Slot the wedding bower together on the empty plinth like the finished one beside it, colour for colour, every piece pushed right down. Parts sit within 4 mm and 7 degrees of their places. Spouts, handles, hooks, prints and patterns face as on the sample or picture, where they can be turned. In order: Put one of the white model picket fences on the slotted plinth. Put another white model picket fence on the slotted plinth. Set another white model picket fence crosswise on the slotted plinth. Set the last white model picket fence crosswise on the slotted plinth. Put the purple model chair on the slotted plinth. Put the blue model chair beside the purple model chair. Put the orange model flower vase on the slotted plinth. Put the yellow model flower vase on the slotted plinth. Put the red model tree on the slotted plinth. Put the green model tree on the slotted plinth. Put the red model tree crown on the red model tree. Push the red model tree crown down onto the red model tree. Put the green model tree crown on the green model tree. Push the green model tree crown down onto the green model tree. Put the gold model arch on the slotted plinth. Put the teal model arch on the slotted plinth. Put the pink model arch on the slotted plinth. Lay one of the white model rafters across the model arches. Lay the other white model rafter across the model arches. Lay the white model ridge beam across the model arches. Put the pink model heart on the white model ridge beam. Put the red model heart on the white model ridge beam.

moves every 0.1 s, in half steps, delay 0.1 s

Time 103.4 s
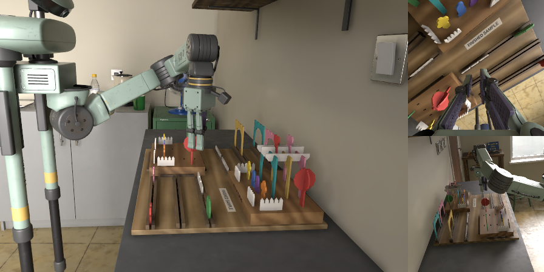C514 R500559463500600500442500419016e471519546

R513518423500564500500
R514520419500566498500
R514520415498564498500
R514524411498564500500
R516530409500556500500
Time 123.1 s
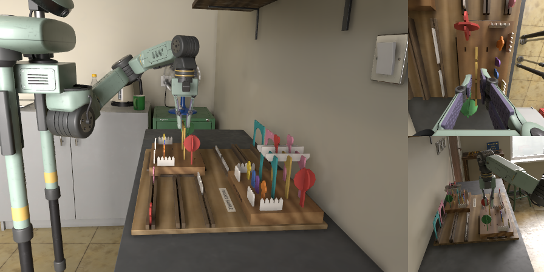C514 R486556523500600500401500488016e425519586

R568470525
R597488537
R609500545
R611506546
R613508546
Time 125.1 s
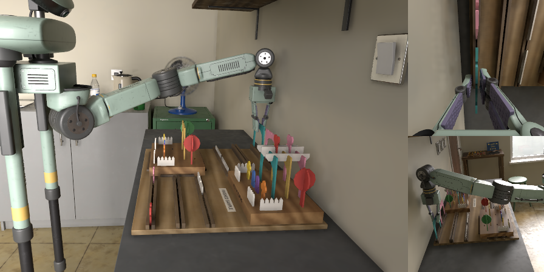C514 R555565550500600500401500488016e468528558

R500500498500500500484
hold
R500498500
hold
hold
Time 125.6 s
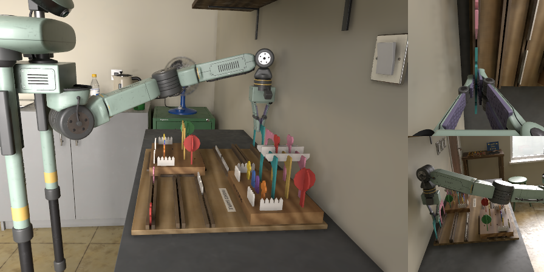C514 R555564550500600500401500488003e468528558

hold
hold
hold
hold
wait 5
R500494500
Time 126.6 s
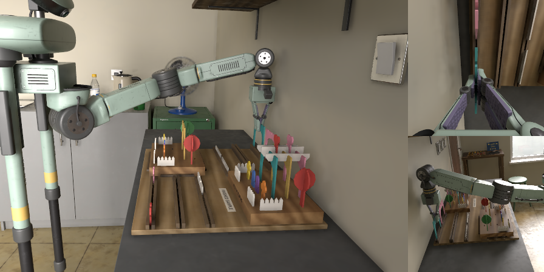C514 R555564550500600500401500488002e468528558

R500472500
R496446498
R475434490
R449438481
R420442471
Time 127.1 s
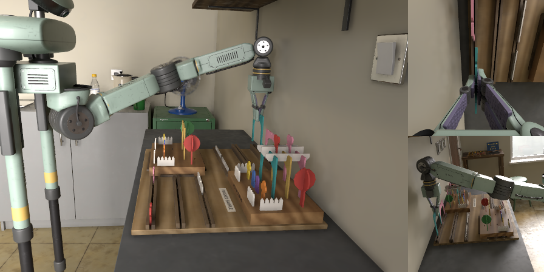C514 R551553549501600500401501488002e467524556

R401448465
R391454461
R389458459
R389458459
R387458458e432468529
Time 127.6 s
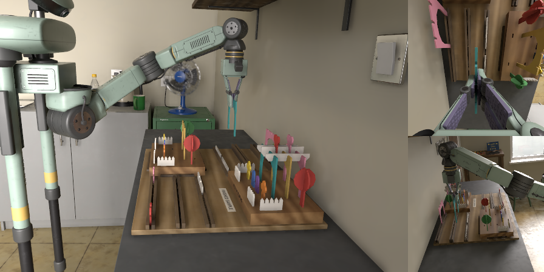C514 R524541539502600501401502488002e449515571

R389458457
R389458457
R391462459
R389468459
R393486461
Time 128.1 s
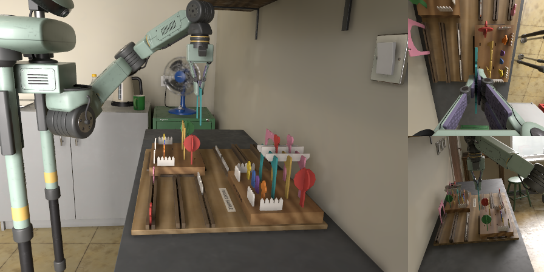C514 R495530528501600500401502488002e431508577

R405512464
R436544476
R469568488e479524521
R490582497
R498582500
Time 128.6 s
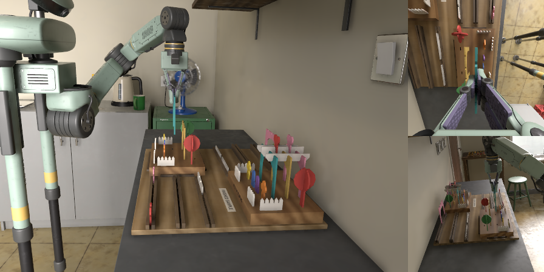C514 R478539522500600500401500488002e420510582

R500570500
R500556500
R500540500
R500526500
R500514500
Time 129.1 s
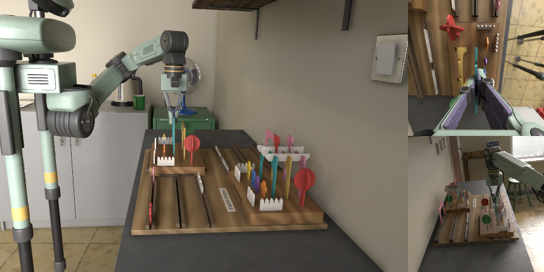C514 R478555522500600500401500488002e419517587

hold
hold
hold
R500504500
R500508500
R500510500
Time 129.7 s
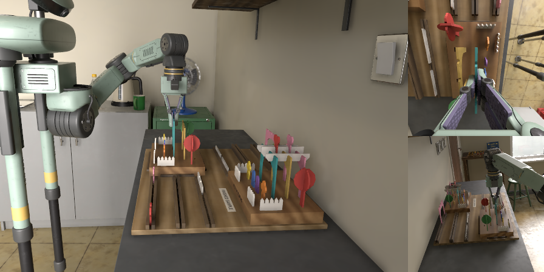C514 R478557522500600500401500488002e419518587

R500510500
R500510500
R500510500
hold
R500512500
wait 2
R498504500
R498498498
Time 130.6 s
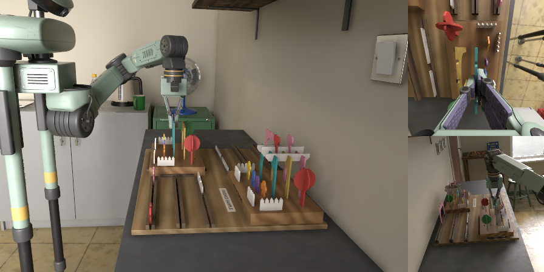C514 R478558522501600500401501488002e419519587

hold
hold
R500502500
R500506502
R500508500
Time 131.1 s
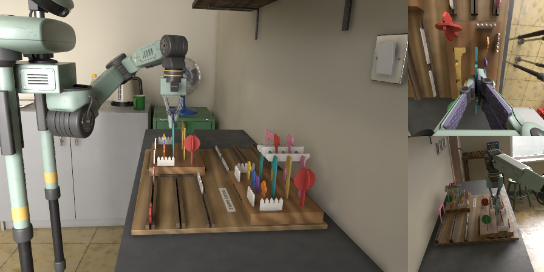C514 R477558522500600500401500488002e419519587

R500508500
hold
hold
hold
R500510500
R500518500
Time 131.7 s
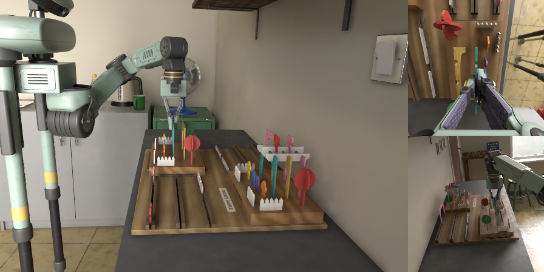C514 R477559522500600500401500488002e419520588

R502524500
R502524500
hold
R500510500
hold
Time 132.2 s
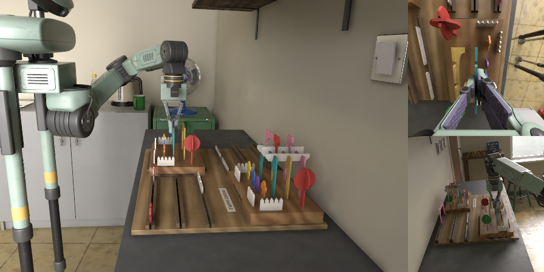C514 R477562522500600500401500488002e419521588

hold
R500508500500500500510
R500506500
R500504500
R500496500
R500494500
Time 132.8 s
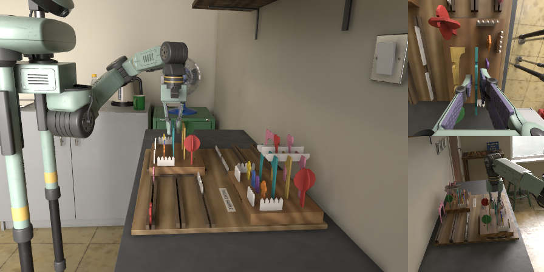C514 R477562522500600500401500488016e419521588

R500490500
R500468500
R504444500
R524440498
R550454495
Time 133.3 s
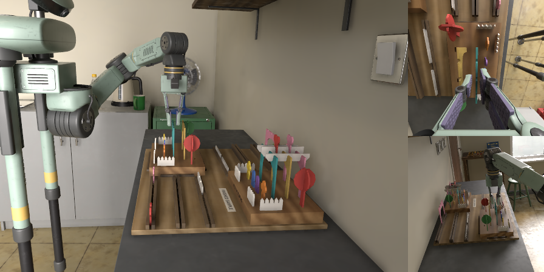C514 R478554522501600500401500488016e419518587

R586474490e560472464
R613490488
R623500488
R629504487
R627506487
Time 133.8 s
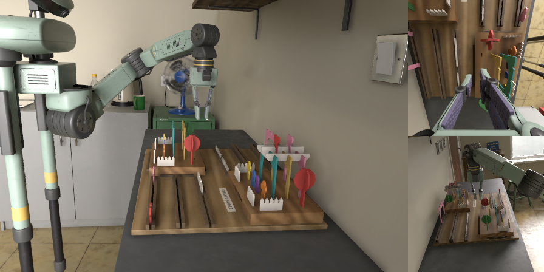C514 R505549519499600499401499488016e437513577

R625508487502500498500
R629508487
R627508485
R625508485
R621512488
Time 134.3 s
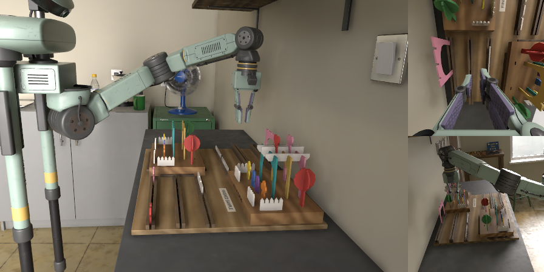C514 R538550515499600500401499488016e461516559

R608524491
R584534492
R548544495
R520552499
R504550502
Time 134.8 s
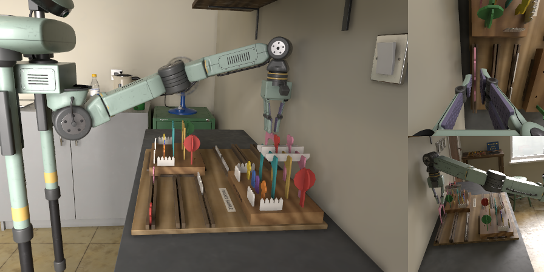C514 R559558513499600500401499488016e476522538

R500538502
R500518500
hold
hold
R500502500500500500484
hold
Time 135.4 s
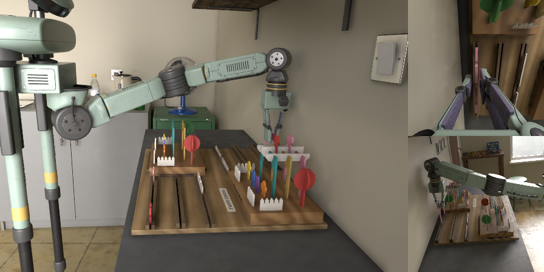C514 R559564513500600500401500488016e476525542

R500500500
hold
hold
hold
hold
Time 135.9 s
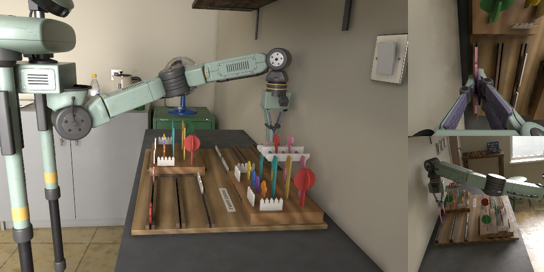C514 R559564513500600500401500488003e476525542

hold
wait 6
R500494500
R500470500
R494448500
R468446504
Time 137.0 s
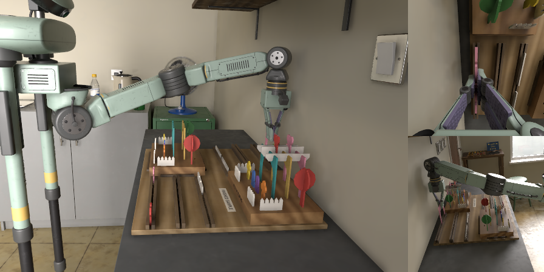C514 R559562513500600500401500488002e476524541

R435460511
R403478519
R383488522
R373494523
R373498521
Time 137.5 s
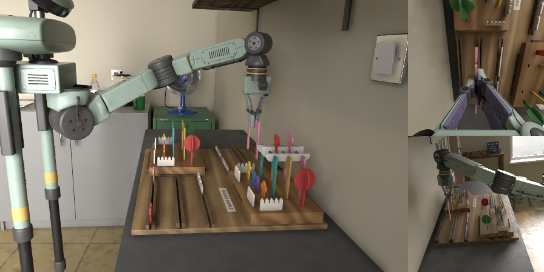C514 R540553516502600501401502488002e463517557

R375500521
R383500520
R395502517
R407504514
R425508513e444500532
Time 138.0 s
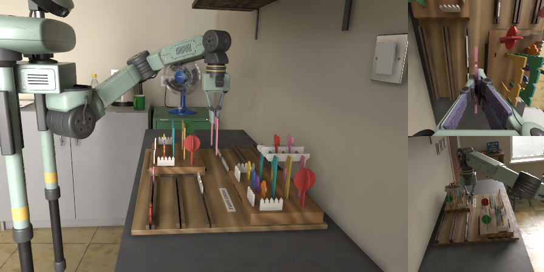C514 R509553521501600501401502488002e441515576

R443510510e453500523
R458512507
R476512504
R490506501
R496502500
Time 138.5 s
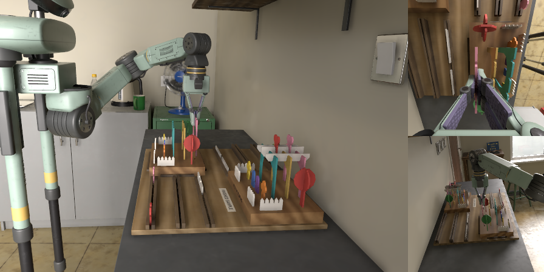C514 R495555524500600500401500488002e430516582

hold
hold
R500504500
R500510500
R500512500
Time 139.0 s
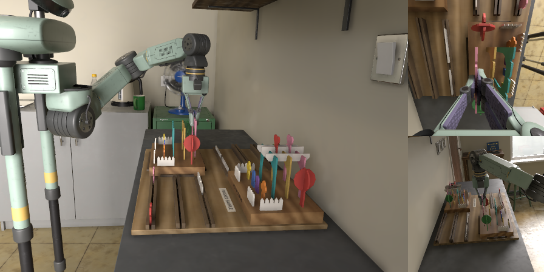C514 R495556524500600500401500488002e429516583

R500510500
R500508500
R500508500
R500506500
hold
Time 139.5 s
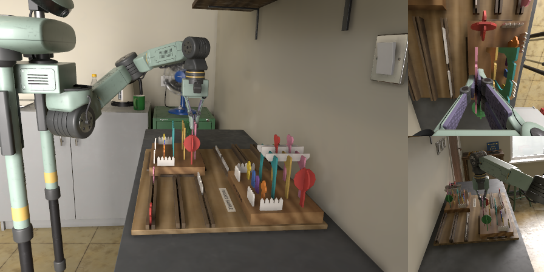C514 R495558524500600500401500488002e429517583

hold
R500510500
R500518500
R500522500
R500522500
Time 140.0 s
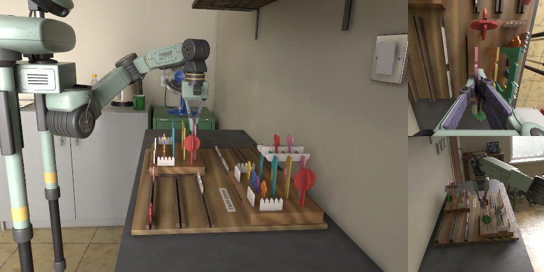C514 R495560524500600500401500488002e429518584

R500518500
hold
hold
R500506500500500502510
R500504500
R502502500500500500500
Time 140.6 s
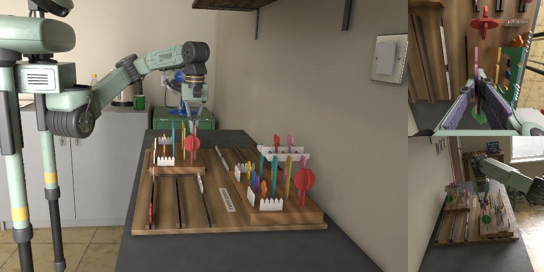C514 R495562524500600500401500488004e429519584

R500496500
R500494500
R500490500
R500468500
R502446498
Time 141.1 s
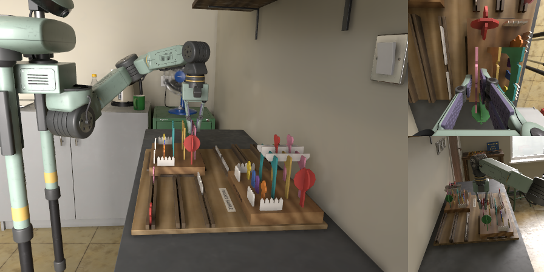C514 R495561524500600500401500488016e430519584

R515444491
R533460484
R560500474
R580538462
R585570458
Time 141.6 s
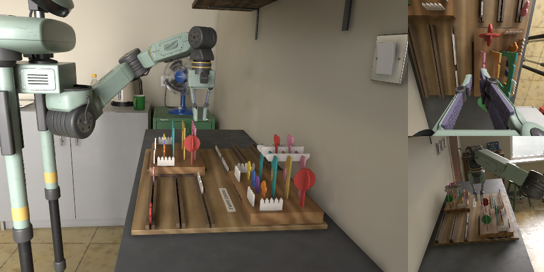C514 R502551521500600500401500488016e436514578

R578586463
R564592472
R547590479
R525578488
R512568495
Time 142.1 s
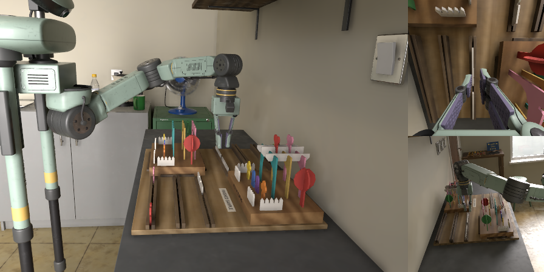C514 R520572512499600500401499488016e453522571

R504554498
R500538500
R500520500
hold
hold
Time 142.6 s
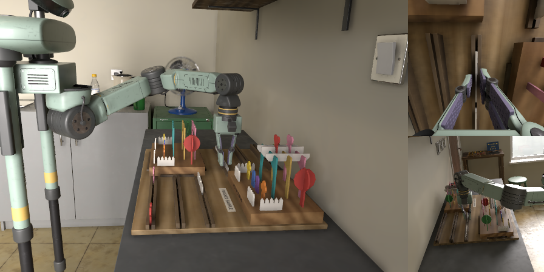C514 R522585511500600500401500488016e455528572

hold
R500500500500500500484
hold
hold
hold
hold
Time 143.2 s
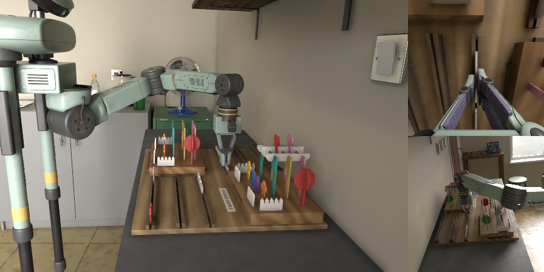C514 R522585511500600500401500488004e455528572

hold
hold
hold
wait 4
R500498500
hold
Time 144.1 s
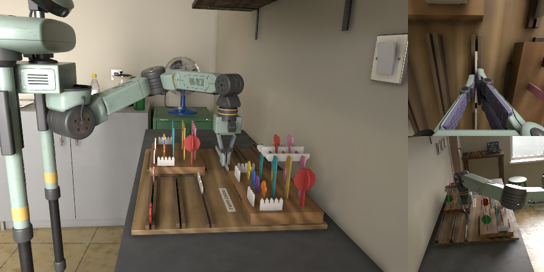C514 R522585511500600500401500488003e455528572

R500486500
R500466500
R500438500
R500410500
R494398500500498500500
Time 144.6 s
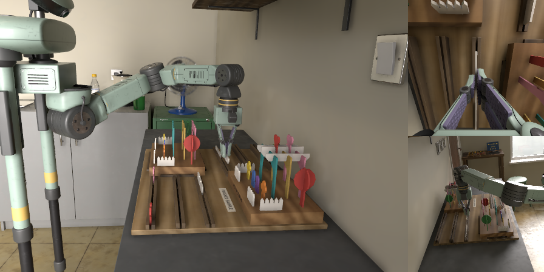C514 R522575511500600500401500488003e454525571

R482398501500494500500
R470414502500478502500
R458434503500456502500e474474506
R454456503500444500500e473484512
R456470503500438500500e477492514
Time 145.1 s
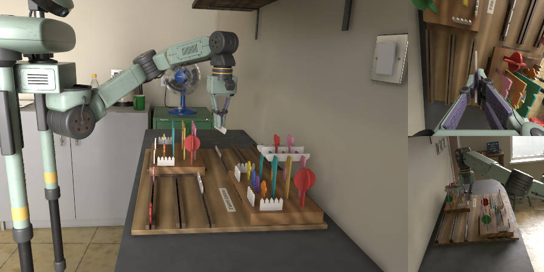C514 R514553512500600500406500466003e450514569

R462478503500436502500e481496513
R464484502500438502500e477488510
R466488502500438502500e477492510
R466490500500436500500e479498511
R466494502500438500500e477496512
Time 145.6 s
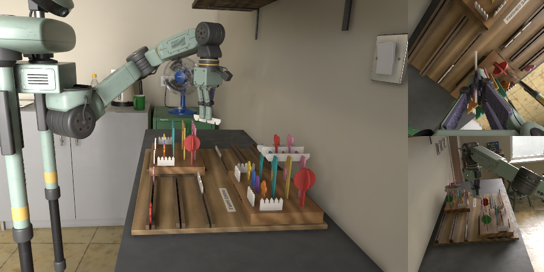C514 R504548512500600500440500420003e443512573

R464494502500438500500e481502515
R462494503500438502500e477498514
R460498503498438502500e467488510
R456502503500444500500e471502516
R454508503500454500500e473508520
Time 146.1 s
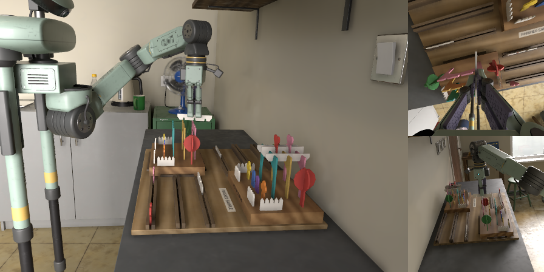C514 R494547513500600500493500400003e436510576

R462514503500468502500e475504516
R478518502
R490514501500496502500
hold
hold
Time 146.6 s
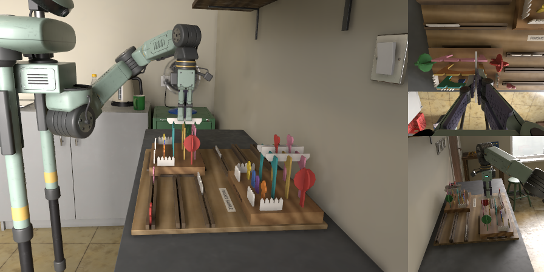C514 R487550513500600500512500401003e431512580

R500500500
hold
R500504500
R500510500
R500512500
R500512500
R500514500
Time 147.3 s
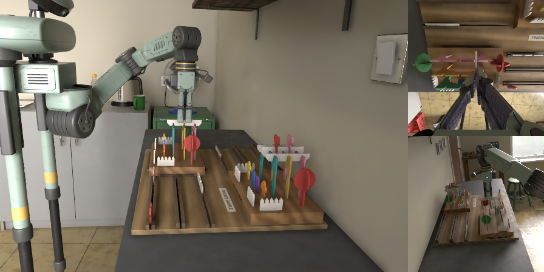C514 R487552513499600500512500401003e431513580

R500516500
R500512500
hold
hold
hold
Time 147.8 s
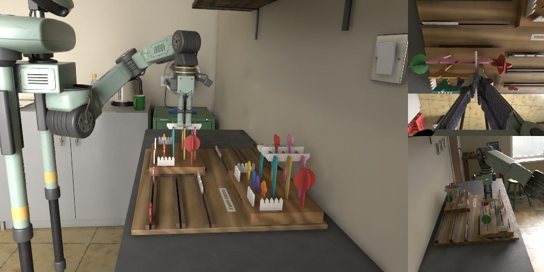C514 R487554513499600500512500401003e431514581

R500502500500500500510
R500502500500500500507
R500500500
hold
hold
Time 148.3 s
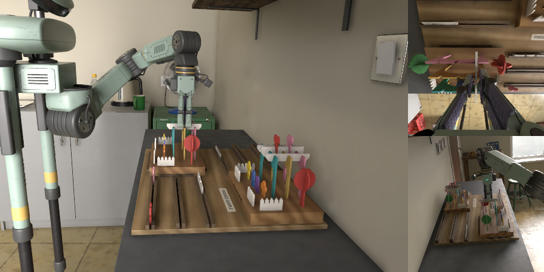C514 R487555513499600500512500401013e431514581

hold
R500498500
hold
R500492500
R500484500
R500484500500500498500
hold
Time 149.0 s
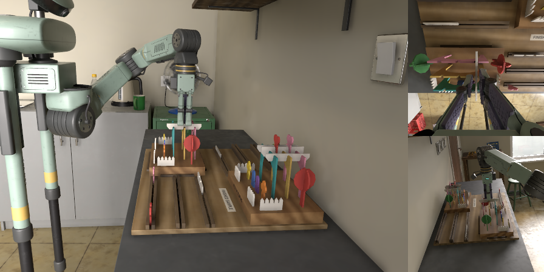C514 R487553513499600500512500401013e431513580

hold
hold
R500500500500500500487
hold
hold
hold
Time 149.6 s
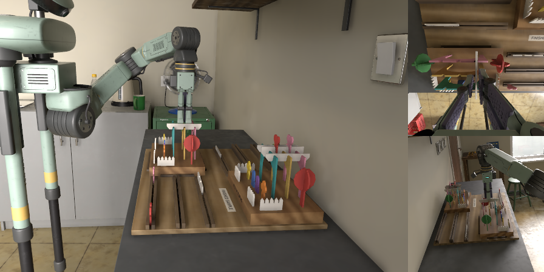C514 R487552513500600500512500401007e430513580

hold
hold
hold
R500504500
R500512500
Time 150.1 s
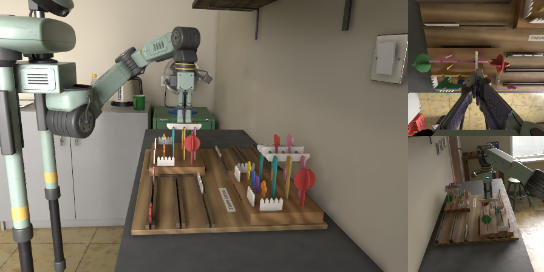C514 R487552513500600500512500401000e430513580

R500522500
R500522500
R500516500
R500512500
R500506500
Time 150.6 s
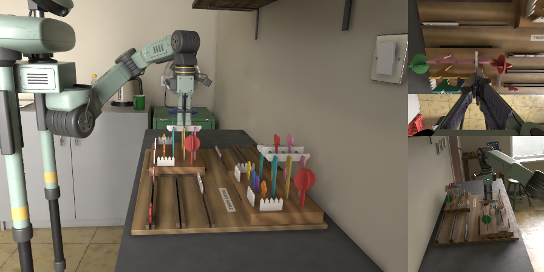C514 R487554513501600500512500401000e430514581

R500502500
hold
hold
R509486507500502500510
R517472519500510500500
R530474532500530500500
